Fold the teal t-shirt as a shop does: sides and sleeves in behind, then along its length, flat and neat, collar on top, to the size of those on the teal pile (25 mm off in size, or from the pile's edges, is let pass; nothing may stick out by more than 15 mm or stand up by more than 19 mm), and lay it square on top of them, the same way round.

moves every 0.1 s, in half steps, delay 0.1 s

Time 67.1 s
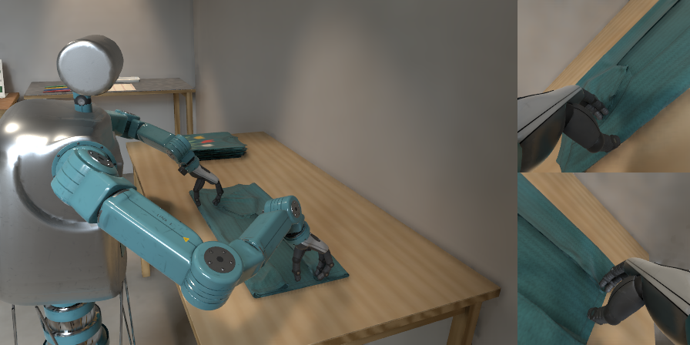C521 R536658478494600497592507538044t515517625i521576625m504576625e483610405 L459656580494600497408493462044t515483624i521424626m504424626e382598617

R488498494 L500484500
R488498494 L500482500
R488488494498500504500 L500478500
R486478494498500508500 L500474500
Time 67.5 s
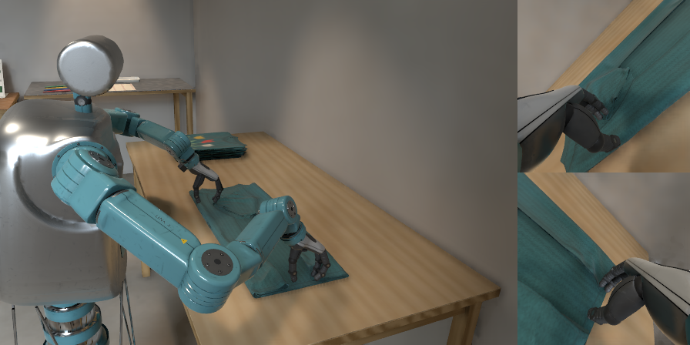C521 R534657477494600497592507538044t515517625i521576625m504576625e482610403 L459653580494600497408493462044t515483624i521424626m504424626e382597618

R484472494498500510500 L500472502500502500500
R482472494496500510500 L500472504500504500500
R470482490 L498472506500506498500
R458494484e484502476 L498472512502506498500
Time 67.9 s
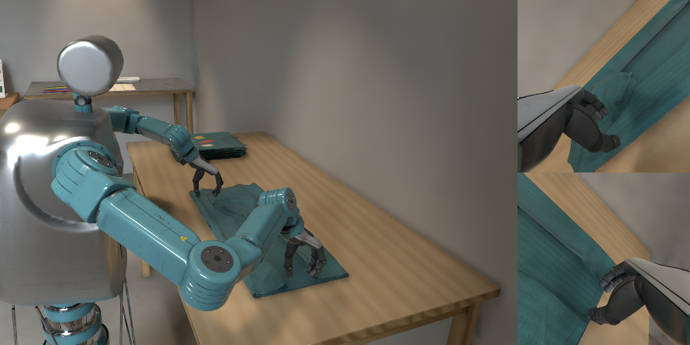C521 R530652475488599495592513538044t515517625i521576625m504576625e483607402 L459647580494600497407493463044t515483624i521424626m504424626e381594618

R452500479 L496472516502506498500
R450500479 L496474520500508498500
R452500479 L496476526500508498500
R454502481 L496474528500506496500
